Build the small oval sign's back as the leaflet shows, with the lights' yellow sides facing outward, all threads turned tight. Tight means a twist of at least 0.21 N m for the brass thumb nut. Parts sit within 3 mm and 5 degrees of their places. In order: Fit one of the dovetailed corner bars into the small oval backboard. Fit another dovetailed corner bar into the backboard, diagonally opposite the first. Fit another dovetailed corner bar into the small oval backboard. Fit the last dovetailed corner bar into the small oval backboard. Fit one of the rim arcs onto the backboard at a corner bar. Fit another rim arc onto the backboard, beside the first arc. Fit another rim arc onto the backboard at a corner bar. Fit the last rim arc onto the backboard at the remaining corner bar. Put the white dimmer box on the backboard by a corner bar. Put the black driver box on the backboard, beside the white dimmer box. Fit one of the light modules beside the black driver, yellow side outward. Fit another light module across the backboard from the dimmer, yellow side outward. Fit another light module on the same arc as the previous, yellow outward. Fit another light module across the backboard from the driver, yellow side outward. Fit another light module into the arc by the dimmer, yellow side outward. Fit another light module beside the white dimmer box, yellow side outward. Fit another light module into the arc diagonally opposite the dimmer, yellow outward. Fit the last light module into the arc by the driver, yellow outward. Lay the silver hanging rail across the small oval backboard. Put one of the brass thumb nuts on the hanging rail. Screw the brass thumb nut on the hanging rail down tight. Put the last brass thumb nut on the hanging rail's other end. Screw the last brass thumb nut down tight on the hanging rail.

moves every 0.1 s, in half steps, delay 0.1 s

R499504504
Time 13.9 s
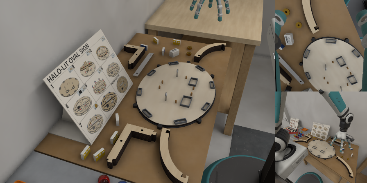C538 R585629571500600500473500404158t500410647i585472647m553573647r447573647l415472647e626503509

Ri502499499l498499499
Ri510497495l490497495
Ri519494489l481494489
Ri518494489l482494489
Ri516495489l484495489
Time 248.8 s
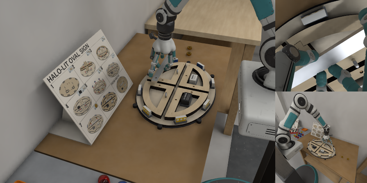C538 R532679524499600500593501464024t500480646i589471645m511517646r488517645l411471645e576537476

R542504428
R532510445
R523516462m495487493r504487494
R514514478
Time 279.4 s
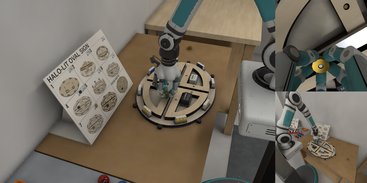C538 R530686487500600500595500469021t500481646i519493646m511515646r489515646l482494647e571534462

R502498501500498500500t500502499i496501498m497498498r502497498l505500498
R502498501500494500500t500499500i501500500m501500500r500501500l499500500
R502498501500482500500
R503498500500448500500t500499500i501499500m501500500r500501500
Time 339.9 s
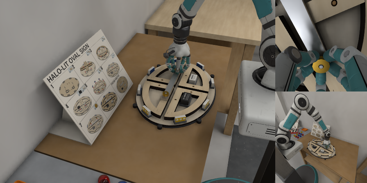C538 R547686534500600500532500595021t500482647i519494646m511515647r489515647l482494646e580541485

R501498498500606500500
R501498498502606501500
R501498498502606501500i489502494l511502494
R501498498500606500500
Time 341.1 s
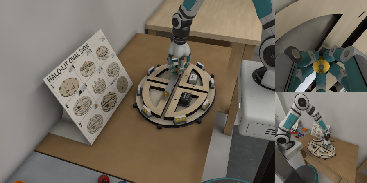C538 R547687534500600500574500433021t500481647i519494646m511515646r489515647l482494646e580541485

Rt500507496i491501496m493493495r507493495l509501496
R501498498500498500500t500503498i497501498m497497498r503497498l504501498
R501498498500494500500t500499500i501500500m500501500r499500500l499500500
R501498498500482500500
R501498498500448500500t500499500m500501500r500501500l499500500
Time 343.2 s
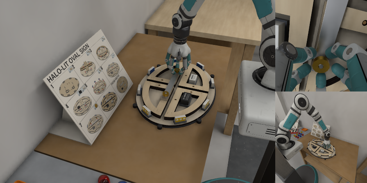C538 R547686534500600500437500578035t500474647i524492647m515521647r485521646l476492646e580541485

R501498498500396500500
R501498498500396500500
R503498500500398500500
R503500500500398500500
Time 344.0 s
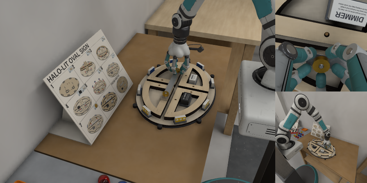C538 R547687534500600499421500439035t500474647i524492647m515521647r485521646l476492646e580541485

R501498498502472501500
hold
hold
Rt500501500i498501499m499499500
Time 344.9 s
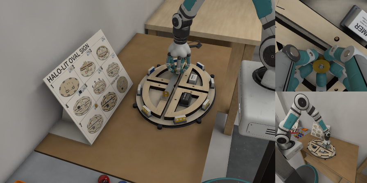C538 R547686534500600500433500425026t500480647i520493647m512517647r488517647l479493646e580541485

R501498498500564500500t500501500m499499499r503496500l504501500
R501500498500590500500t500504498i493503497m495495497r503496498l505501498
R501500498500602500500t500510494i484505493m490489492r507489493l512503493
R501500498500604500500t500516491i478508488m485483487r511484488l519506488
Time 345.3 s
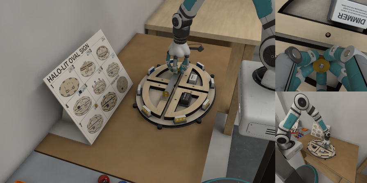C538 R547686534500600500405500469022t500481647i519494647m513515647r489516647l481494647e580541485

R501498498500606500500t500516491i478507487m485482486r512483487l520506488
R501498498500606500500
R501498498500604500500
R501498498500604500500
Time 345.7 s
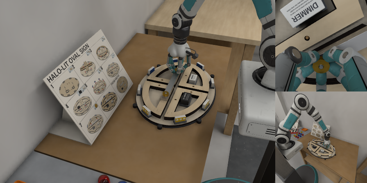C538 R547687534500600500411500545020t500482647i517495647m512514647r489515646l482494646e580541485

R503498500500604500500m485484487l519506488
R503498500502604501500
R503498500502604501500
R501498498500606500500
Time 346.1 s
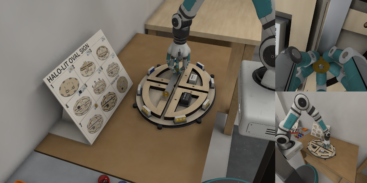C538 R547687534500600500468500595020t500482646i517494647m512514647r490515646l482494646e580541485

R501498498500606500500
R503498500500602500500
R503498500500584500500t500511494i485504492m488489492r507488492l513504493
R503498500500566500500
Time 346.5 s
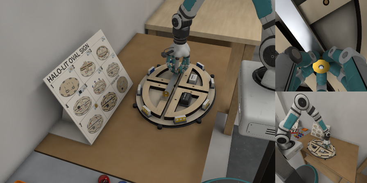C538 R547687534500600500542500591020t500482646i517494647m512514646r490515646l482494646e580541485

R503498500500558500500i484504492m487489491r508487492l514504492
R503498500500556500500t500513493i482505490m485487489r509485490l517504490
R501498498500556500500t500515492i481507489m484486488r510483489l519504489
R501498498500556500500t500515491i480508487m483486487r510482487l519504488
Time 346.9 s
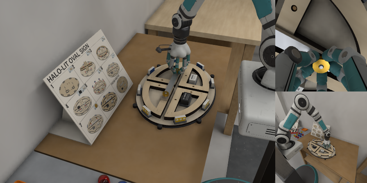C538 R547687534500600500576500565021t500482647i517493647m513513647r490516646l482495646e580541485

R503498500500558500500i480508488r509482488
R503498500500556500500m481487487r508481488l519503489
R503496500501542498500
R503496500501528498500i481510488m479489487l519501489
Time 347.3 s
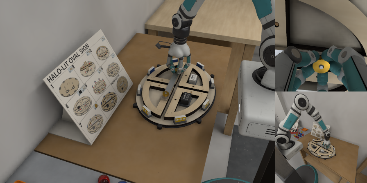C538 R547687534500600500595500531021t500481646i516491647m514512646r492516646l482496645e580541485

R503498500500520500500
R503496500500520500500i483513488r506479488l520499489
R503496497500520500500t501516491i484514489m478490488r505479488l521497489
R503496497500520500500
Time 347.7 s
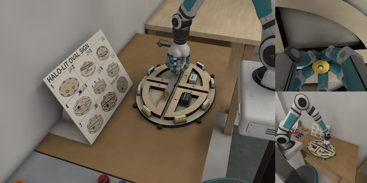C538 R547687534500600500599500516021t500482646i514491646m514512646r492517646l481497646e580541485

R503496497500520500500
R503496497498520499500
R504496495498518499500t501516491i486513490m479490488r506478487l522500488
R504496495500518500500
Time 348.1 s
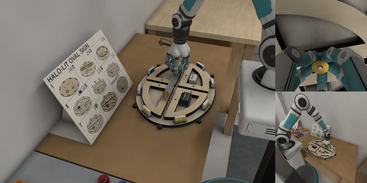C538 R547687534500600500600500502021t500482646i514492646m513512646r490517646l481494646e580541485

R504496495500520500500
R502496494500522500500
R501496496500520500500t501516491i487515490m478491488r504476487
R501496496500520500500
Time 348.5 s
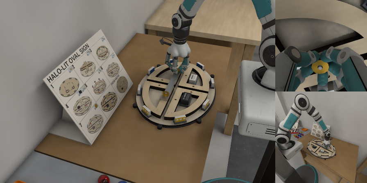C538 R547687534500600500599500488020t500482646i514492646m512513646r492517646l481495646e580541485

R501496496500520500500i488516490m481489488r502475487l523498487
R501498496500520500500m486486488l522500487
R501496496500520500500
R501496496500522500500i487516490m488485489r502475487
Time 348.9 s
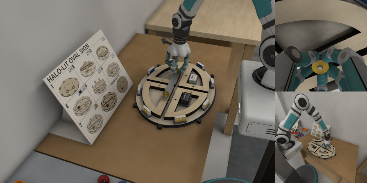C538 R547687534500600500597500475020t500482646i515493646m506516646r490517646l481494646e580541485

R501498496500536500500
R501496496500548500500
R501496496500542500500m488485489l522501488
R501496496500528500500
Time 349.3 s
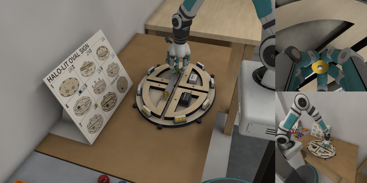C538 R548687534500600500587500450020t500482646i515493646m508515646r491517646l481494646e580541485

R500496497500522500500
R500498497500520500500i487518489m488485489
R500496497500520500500
R500496497500520500500l523499487
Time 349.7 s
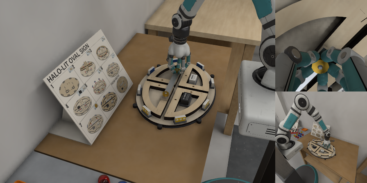C538 R548687534501600500578500438020t500482646i515493646m509515646r491517646l481495646e580541485

R500498497500514500500
R501498498500494500500
Rl523497487
hold
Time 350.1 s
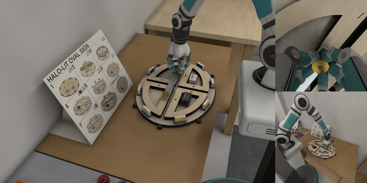C538 R548687534501600500577500437020t500482646i515493646m509515646r491517646l481495646e580541485

hold
Rm489485489
Rt500508496i492506495m494492495r503488494l512500494
Rt500501500i499500500m499500500r500499500l501500500
Rt500499500i501500500m500501500r499500500l499500500
R501498498r498500500
R501496498t500499499i501501499m500500499l500499499
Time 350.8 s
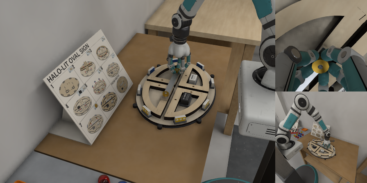C538 R548687534501600500577500436024t500480647i517491647m511516647r491519647l479495646e580541485

Ri501501499m500501499r498500499l499499499
R501482498t500495499i505500499m503504499r496503499l496497499
R501460498t500492500i512499500m506508500r492506500l491496500
R503434497t500489500i514498500m508510500r491508500l489495501
R505412494r493506501
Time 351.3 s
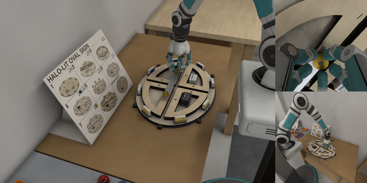C538 R547681534501600500577500436036t500474646i524491646m514521646r486522646l474492645e583537480

R509398487i505499501l496498501
R517392478
R527406460l501500500
R539432443t500499501l501500500
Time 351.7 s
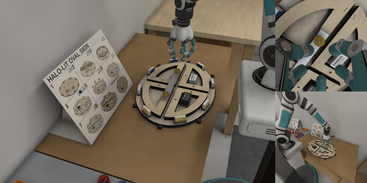C538 R550659531500600501577500436049t500468646i531490647m519527646r481527647l468490647e593527466

R544464435
R544488437
R536502449
R527506463
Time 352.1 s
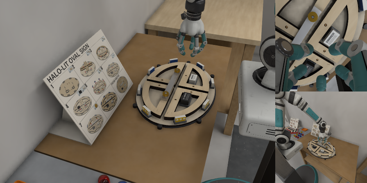C538 R559653517500600501577500436050t500467647i531490647m519527646r481527647l469490647e601522454

R515506476
R506504490
hold
hold
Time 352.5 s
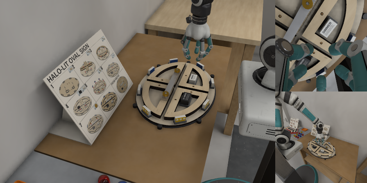C538 R561654513501600500577500436050t500467647i531490647m519527646r481527647l469490647e602521452

hold
hold
hold
hold
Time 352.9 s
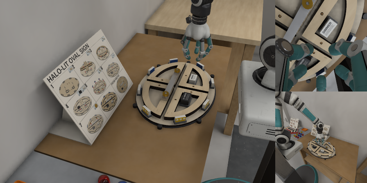C538 R561654513501600500577500436050t500467647i531490647m519527646r481527647l469490647e602521452

hold
hold
hold
hold
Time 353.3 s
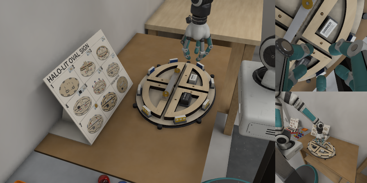C538 R561654513501600500577500436050t500467647i531490647m519527646r481527647l469490647e602521452

done
